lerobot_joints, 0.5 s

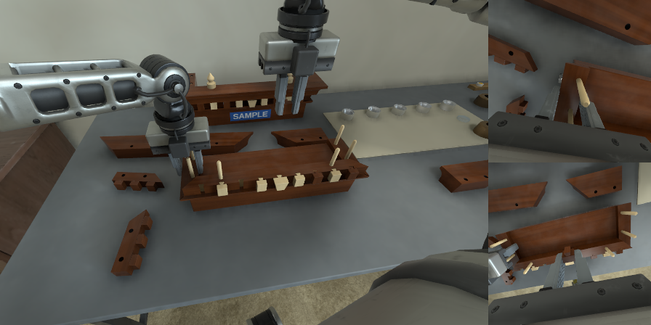R joints 119 57 -102 109 -72 96 67, 401 -250 1016, 0 0 -100, -26 -97 0, 19. L joints 97 2 -104 75 -80 79 56, 458 -49 874, 0 0 -100, -26 -97 0, 35. Torso joints 352. Base. Head -24 46. Camera 113 -33 1227, 64 -28 -72, -41 -91 0
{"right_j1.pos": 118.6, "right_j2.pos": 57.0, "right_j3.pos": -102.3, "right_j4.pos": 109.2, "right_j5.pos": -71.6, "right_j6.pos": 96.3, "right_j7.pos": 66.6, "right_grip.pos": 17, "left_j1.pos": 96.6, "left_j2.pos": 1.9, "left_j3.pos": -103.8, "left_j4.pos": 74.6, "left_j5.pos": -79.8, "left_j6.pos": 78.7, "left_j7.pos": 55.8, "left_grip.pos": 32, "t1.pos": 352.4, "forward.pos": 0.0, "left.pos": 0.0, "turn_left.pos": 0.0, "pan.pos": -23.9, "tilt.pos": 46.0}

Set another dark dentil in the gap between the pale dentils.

{"right_j1.pos": 118.6, "right_j2.pos": 57.0, "right_j3.pos": -102.3, "right_j4.pos": 109.2, "right_j5.pos": -71.5, "right_j6.pos": 96.3, "right_j7.pos": 66.6, "right_grip.pos": 0, "left_j1.pos": 96.8, "left_j2.pos": 2.0, "left_j3.pos": -103.7, "left_j4.pos": 74.7, "left_j5.pos": -79.7, "left_j6.pos": 78.8, "left_j7.pos": 55.8, "left_grip.pos": 44, "t1.pos": 352.3, "forward.pos": 0.0, "left.pos": 0.0, "turn_left.pos": 0.0, "pan.pos": -23.8, "tilt.pos": 46.0}
